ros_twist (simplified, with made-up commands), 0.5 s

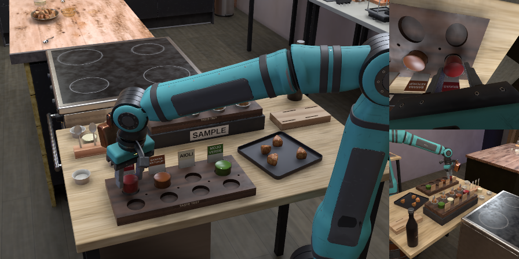R 375 390 874, 20 5 -98, -24 97 0, 47. Camera -599 651 1587, 79 -36 -50, -42 -91 0

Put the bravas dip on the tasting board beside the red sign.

twist: {linear: {x: 0.000, y: 0.000, z: -0.016}, angular: {x: 0.01, y: 0.01, z: 0.00}}
gripper: {position: 0.045}
